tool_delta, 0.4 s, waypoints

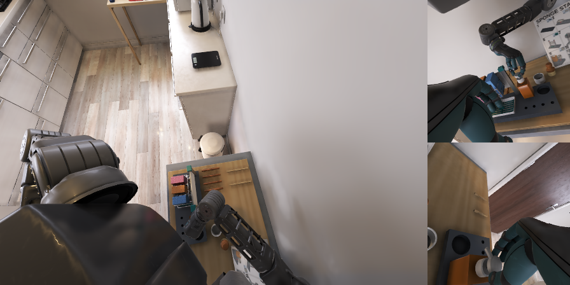R -89 723 -81, -28 95 12, -41 0 -91, 23, tips 13 26 124, 24 64 126, 6 64 125, -10 40 65. L -343 645 -129, 20 98 5, -82 20 -53, 52, tips 15 -13 125, 23 -81 126, 7 -80 125, -10 -40 66. Base. Camera 888, 0 92 39, 100 0 0

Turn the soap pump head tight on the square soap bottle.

R498501501521501564485t504518495i498489497m499492497r500500496 L500500500499499501501m500501500r500500499 B500500500
